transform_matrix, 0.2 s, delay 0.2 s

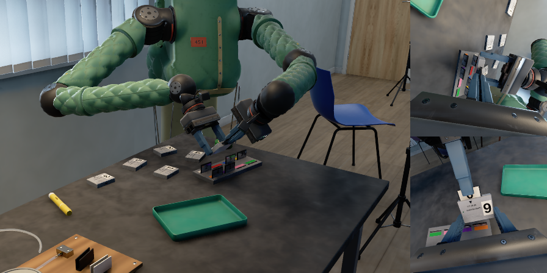R 868 -195 109, 62 35 -70, 50 -87 0, 64. L 906 -166 148, -61 -34 -71, -61 -36 70, 2. Camera 2129 -633 615, -90 29 -33, 29 96 3
right matrix: 0.610 0.497 0.617 0.868 0.348 -0.868 0.355 -0.195 0.712 -0.001 -0.702 0.109; gripper: 0.064
left matrix: 0.496 -0.614 -0.614 0.906 -0.868 -0.363 -0.337 -0.166 -0.016 0.701 -0.713 0.148; gripper: 0.002

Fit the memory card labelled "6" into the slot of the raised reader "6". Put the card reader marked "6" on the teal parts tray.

right matrix: 0.610 0.499 0.615 0.867 0.353 -0.867 0.353 -0.196 0.709 0.001 -0.705 0.107; gripper: 0.054
left matrix: 0.497 -0.614 -0.613 0.906 -0.868 -0.365 -0.338 -0.167 -0.016 0.700 -0.714 0.148; gripper: 0.020
